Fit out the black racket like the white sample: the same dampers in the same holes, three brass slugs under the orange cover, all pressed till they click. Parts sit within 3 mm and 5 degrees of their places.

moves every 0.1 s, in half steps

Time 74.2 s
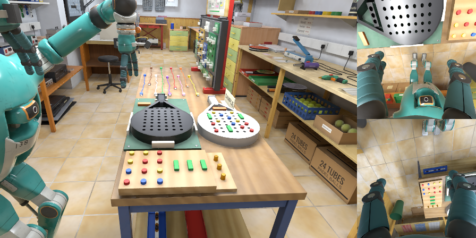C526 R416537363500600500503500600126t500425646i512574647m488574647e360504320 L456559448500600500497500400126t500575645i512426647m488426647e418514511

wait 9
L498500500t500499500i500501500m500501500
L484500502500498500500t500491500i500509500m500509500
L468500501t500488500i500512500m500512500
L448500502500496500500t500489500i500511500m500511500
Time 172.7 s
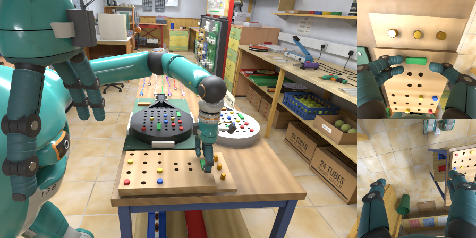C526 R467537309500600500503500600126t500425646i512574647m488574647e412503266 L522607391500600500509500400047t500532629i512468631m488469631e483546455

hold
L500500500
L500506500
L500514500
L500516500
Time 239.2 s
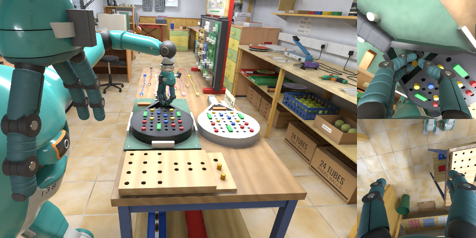C526 R467537309500600500503500600126t500425646i512574647m488574647e411503266 L489599492500600500568500427001t500510644i512493645m488491646e417536512

hold
L500500498
L498502496
L498502496
L498504498498500502500
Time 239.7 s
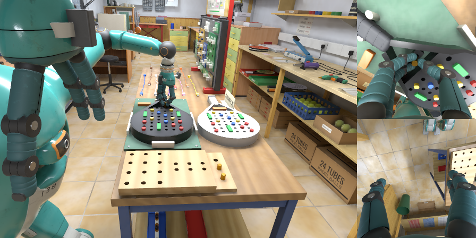C526 R467537309500600500503500600126t500425646i512574647m488574647e411503266 L489600492500600500568500427001t500510644i512493645m488491646e417536512

L498506500
L500506500500500500500
L500506500
L500510500
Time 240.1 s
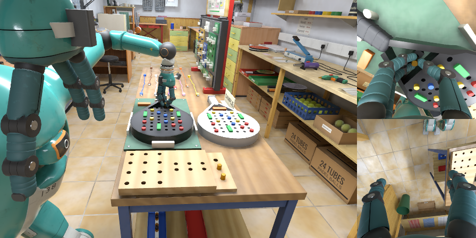C526 R467537308500600500503500600126t500425646i512574647m488574647e411503266 L488600492500600500568500427001t500510644i512493645m488491646e417536512

L500500500
hold
hold
hold
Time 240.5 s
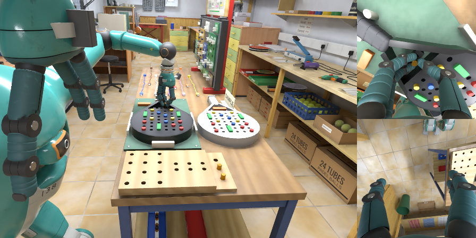C526 R467537309500600500503500600126t500425646i512574647m488574647e411503266 L488600492500600500568500427001t500509644i512493645m488491646e417536512

hold
hold
L500496502
L500490502
L500492500
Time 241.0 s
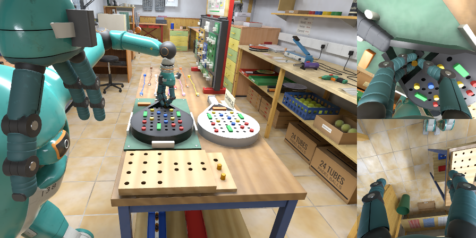C526 R467537309500600500503500600126t500425646i512574647m488574647e411503266 L488599492500600500568500427001t500509644i512493645m488491646e417536512

hold
hold
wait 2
L500502504
L500504504
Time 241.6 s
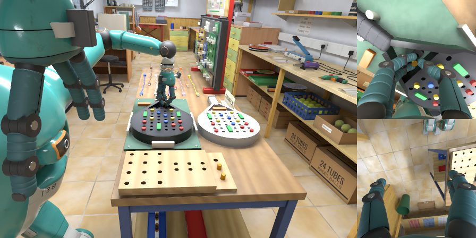C526 R467537308500600500503500600126t500425646i512574647m488574647e411503266 L488599492500600500568500427001t500509644i512493645m488491646e417536512

L500504502
L500504500
L500506500
L500508500
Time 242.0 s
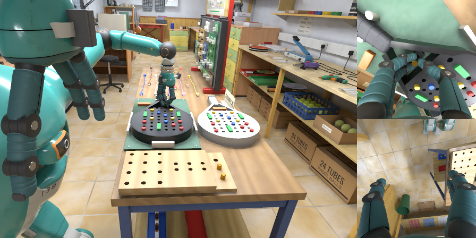C526 R467537309500600500503500600126t500425646i512574647m488574647e411503266 L489600492500600500568500427001t500509644i512493645m488491646e417536512

L500510500
L500500500
hold
hold
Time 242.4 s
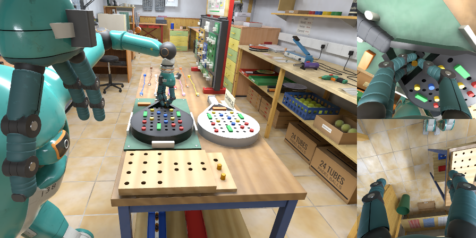C526 R467537308500600500503500600126t500425646i512574647m488574647e411503266 L489600492500600500568500427001t500509644i512493645m488491646e417536512

hold
hold
hold
L500496500
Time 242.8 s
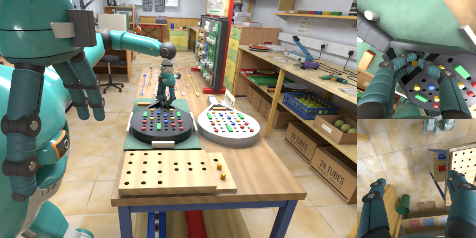C526 R467537308500600500503500600126t500425646i512574647m488574647e411503266 L489600492500600500568500427001t500509644i512493645m488491646e417536512

L498490500
hold
hold
hold
L502500500
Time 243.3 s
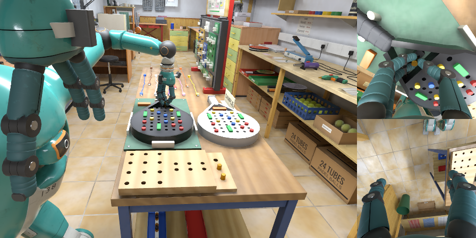C526 R467537309500600500503500600126t500425646i512574647m488574647e411503266 L488599492500600500568500427001t500509644i512493645m488491646e416536512

L504502498
L506502495
L504504496
L502504498
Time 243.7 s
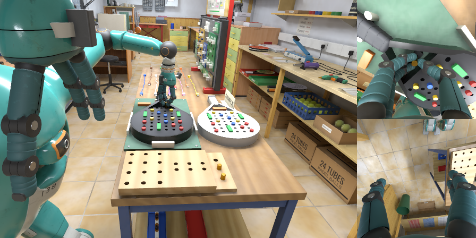C526 R467537309500600500503500600126t500425646i512574647m488574647e411503266 L489600492500600500568500427001t500509644i512493645m488491646e417536511

L500506500
L500506500
L500508500
L500510500
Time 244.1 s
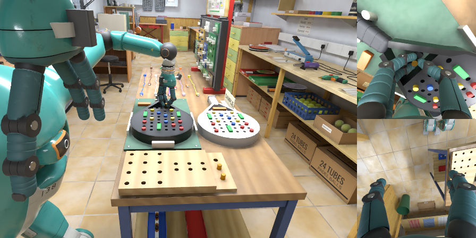C526 R467537309500600500503500600126t500425646i512574647m488574647e411503266 L489601492500600500568500427001t500509644i512493645m488491646e418536511

L502512500
L502510498
L500506500
L500502500
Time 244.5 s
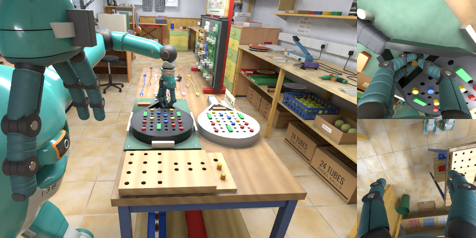C526 R467537309500600500503500600126t500425646i512574647m488574647e411503266 L489603492500600500568500427001t500509644i512493645m488491646e418537512

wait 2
Lt500491496i500506498m500509497
Lt500497498i500501499m500503498
Lt500504501i500495501m500497500
Lt500506501i500493501m500495500
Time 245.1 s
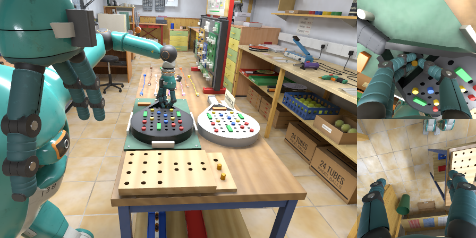C526 R467537308500600500503500600126t500425646i512574647m488574647e411503266 L489603492500600500568500427003t500511644i512491645m488490646e418537512

Lt500506502i500493502m500495501
Lt500505502i500494501m500496501
Lt500502501m500497501
L500498500i500496501m500497501
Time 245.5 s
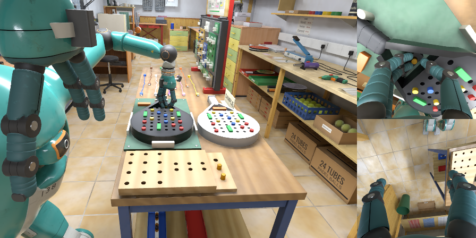C526 R467537308500600500503500600126t500425646i512574647m488574647e411503266 L489603492500600500568500427014t500517646i512484647m488486646e418537512

L500486500t500499500i500498501
L500468500i500501500m500499500
L503460492500502498500t500502500i500499500m500498500
L512464477502506500500m500499500
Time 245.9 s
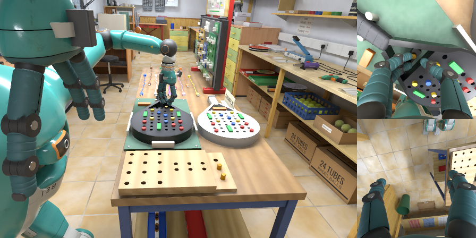C526 R467537309500600500503500600126t500425646i512574647m488574647e411503266 L490596490500600500567500426017t500517646i512483647m488483647e418536511

L523472453500512500500
L537484428500518500500
L543494411500522500500
L546498403500526500500
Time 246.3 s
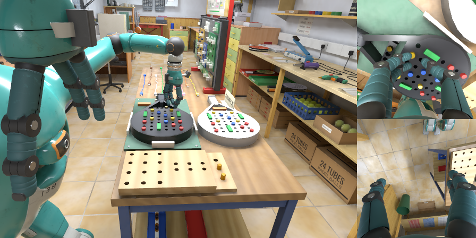C526 R467537309500600500503500600126t500425646i512574647m488574647e411503266 L496593476500600500558500418019t500518646i512482647m488483647e430540510

L546500403500528500500
L546502403500530500500e588518462
L546500403500530500500
L546498403500532500500
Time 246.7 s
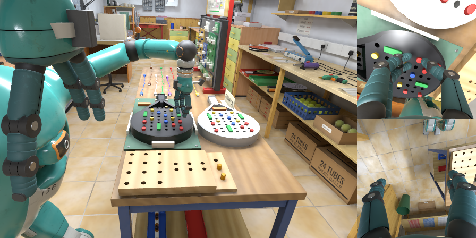C526 R467537308500600500503500600126t500425646i512574647m488574647e412503266 L508593451500600501535501406019t500518646i512482647m488483647e450545501

L546500403498532500500
L546502403498532500500
L546502403500532500500
L546502403500532498500
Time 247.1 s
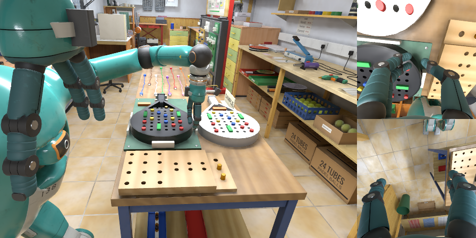C526 R467537309500600500503500600126t500425646i512574647m488574647e411503266 L516593432499600501514501401019t500518646i512482647m488483647e467549487

L546500403500532498500
L546500405500530500500e555498412
L546502403500528500500
L546506403500528498500
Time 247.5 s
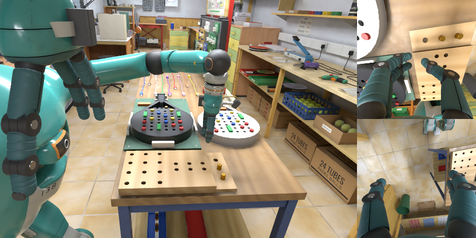C526 R467536309500600500503500600126t500425646i512574647m488574647e411502266 L526593411499600501490501400019t500518646i512482647m488483647e480549466

L543518409498526498500
L538532422498522498500
L526540443500516498500
L515538468500510498500
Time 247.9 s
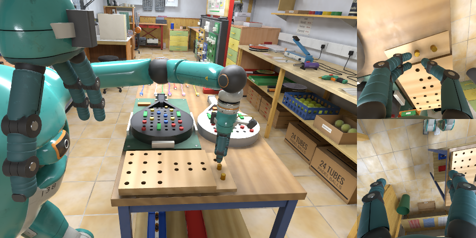C526 R467537308500600500503500600126t500425646i512574647m488574647e411502266 L534599393500600501473500404019t500518646i512482647m488483647e485552448

L505528489500506500500
L502514498
hold
hold
hold
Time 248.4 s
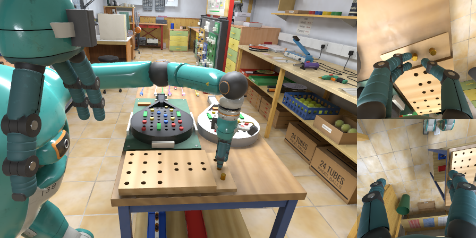C526 R467537309500600500503500600126t500425646i512574647m488574647e411502266 L535603392500600501471500404019t500518646i512482647m488483647e486554447

L498512502
L498522502
L500526502500500498500
L500522500
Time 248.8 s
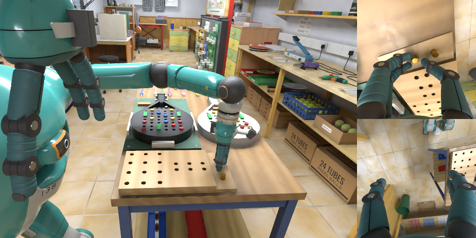C526 R467537309500600500503500600126t500425646i512574647m488574647e411502266 L535607392500600501471501404019t500518646i512482647m488483647e486556448

L500514500
hold
Lt500495500i500505500m500505500
Lt500494500i500506500m500506500
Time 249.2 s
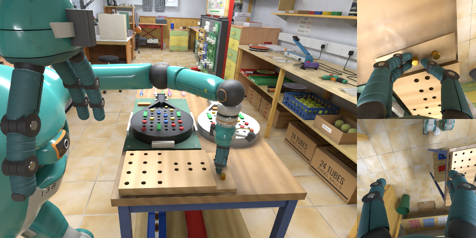C526 R467537308500600500503500600126t500425646i512574647m488574647e411502266 L535609392501600500471500404017t500518646i512483647m488484647e486557448

Lt500494500i500506500m500506500
Lt500494499i500506499m500506499
Lt500494499i500506499m500506499
Lt500499500i500506500m500501500
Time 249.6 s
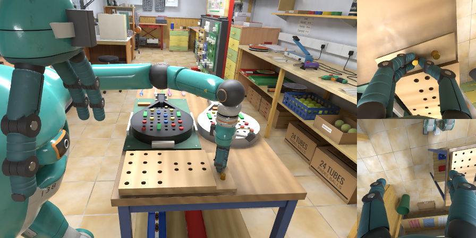C526 R467537308500600500503500600126t500425646i512574647m488574647e411502266 L535609392501600500471500404005t500512646i512489647m488489647e486557448

Lt500496498i500502499m500503499
Lt500491496i500505497m500507497
Lt500486493i500509495m500511495
L500502500t500486494m500511495
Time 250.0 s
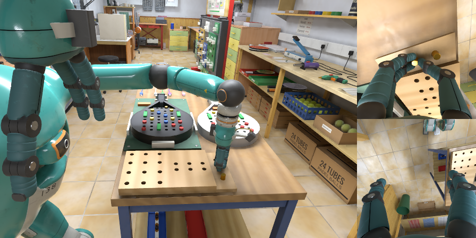C526 R467537309500600500503500600126t500425646i512574647m488574647e411502266 L535609392501600500471501404002t500510645i512492646m488490647e486557448

Lm500512495
hold
hold
L500494500
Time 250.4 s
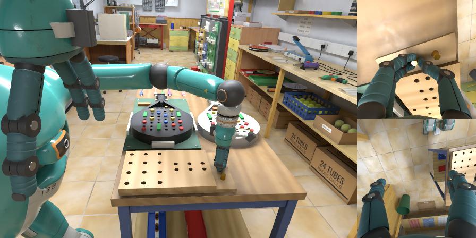C526 R467537309500600500503500600126t500425646i512574647m488574647e411502266 L535609392501600501471501404001t500509645i512492646m488490647e486557448

L500488500
L500480500
L500476500
L498470502498498500500
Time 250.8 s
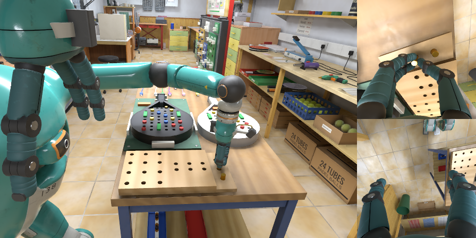C526 R467537309500600500503500600126t500425646i512574647m488574647e411502266 L535605392501600500471501404001t500509645i512492646m488490647e486555448

L497462506498494500500
L492456517500490500500
L485456530502488500500
L477462545500488500500
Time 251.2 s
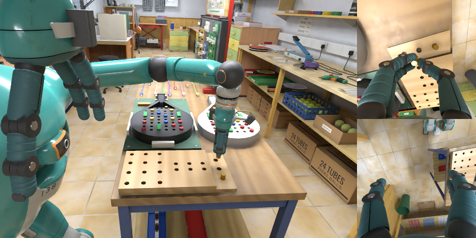C526 R467537308500600500503500600126t500425646i512574647m488574647e411502266 L533596396501600500477500403001t500509645i512492646m488490647e485551452

L470468556500486502500
L468480562500484502500
L466488562500482500500
L467494564500482500500
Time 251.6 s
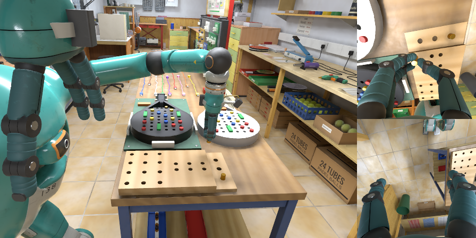C526 R467537309500600500503500600126t500425646i512574647m488574647e411502266 L526591409501600500489500401001t500509645i512492646m488490647e480548466

L467498564500482502500
L467500564500482502500
L467500564500480500500
L466500562500480500500m500513494
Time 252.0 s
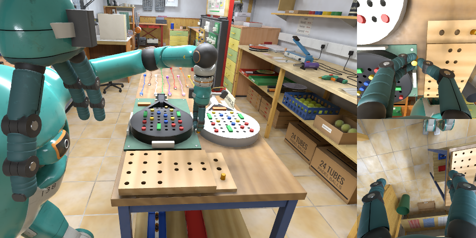C526 R467537308500600500503500600126t500425646i512574647m488574647e411502266 L520591422501600500502500400001t500509645i512492646m488490647e472548480

L467500564500480502500
L467500564500480502500
L467500564500480502500e451486551
L467500564500480500500
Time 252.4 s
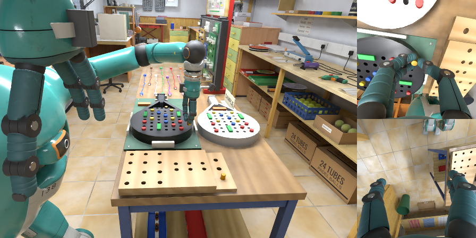C526 R467537309500600500503500600126t500425646i512574647m488574647e411503266 L512591436501600500517500402001t500509645i512492646m488490647e462547492

L467500564500480500500
L465500564500480502500
L467498564500478502500
L467500564500480500500
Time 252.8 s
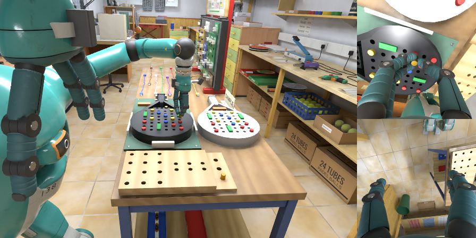C526 R467537309500600500503500600126t500425646i512574647m488574647e411503266 L504591452500600500535500406001t500509645i512492646m488490647e449544502

L467500564500480500500
L465500564500480502500
L467498564500482500500
L467498564502482500500
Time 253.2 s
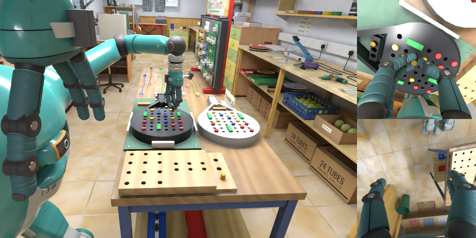C526 R467537309500600500503500600126t500425646i512574647m488574647e411503266 L497591466501600500548499412001t500509645i512492646m488490647e435541508

L467500564502482500500
L466502562500482500500
L466504562500484502500
L468508560500486502500
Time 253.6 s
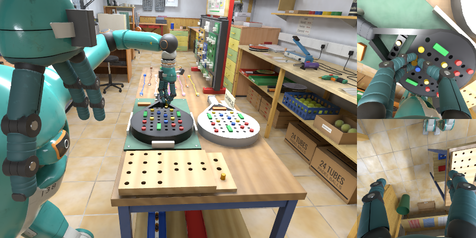C526 R467537309500600500503500600126t500425646i512574647m488574647e411503266 L489591481500600500560500420001t500509645i512492646m488490647e421537511

L470514556500486500500
L477520545500488500500i500507498
L483524532500492500500
L492524519500494500500
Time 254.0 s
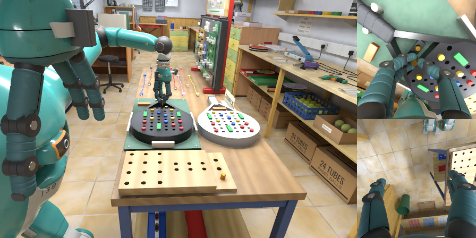C526 R467537309500600500503500600126t500425646i512574647m488574647e411503266 L484596491500600500567500425001t500509645i512492646m488490647e412534511

L497520506
L498512502502498500500
hold
hold
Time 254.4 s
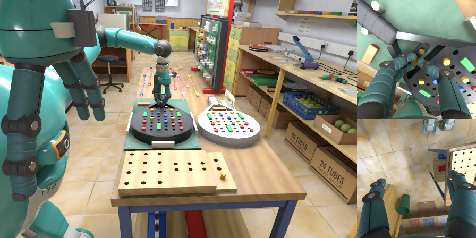C526 R467537309500600500503500600126t500425646i512574647m488574647e411503266 L484599492500600500568500427001t500509645i512492646m488490647e412533511

hold
L500502500
L500504500
L500506500
L500506498
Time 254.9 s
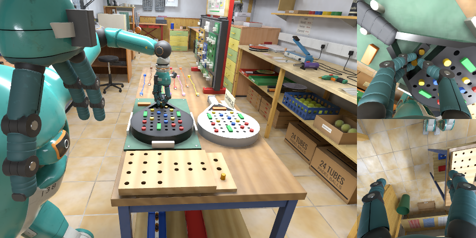C526 R467537309500600500503500600126t500425646i512574647m488574647e411503266 L484599492500600500568500427001t500509645i512492646m488490647e412533511

L500506498498500500500
L500506500
L500508500
L500510500
